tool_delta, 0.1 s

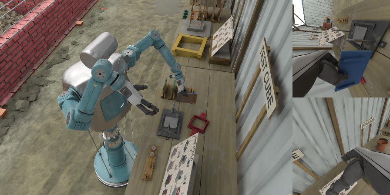R 2 661 605, 65 65 40, 34 22 -91, 96, tips 15 -12 123, 21 106 124, 4 106 125. L 285 1246 1175, 63 77 -13, 22 -2 97, 0, tips 17 -35 124, 17 -55 125, 6 -44 63. Base. Camera 1421, -2 73 68, 100 2 0

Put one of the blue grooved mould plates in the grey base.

R499500499 L503477495519499523500t501471486i506529484m500499499 B500500500
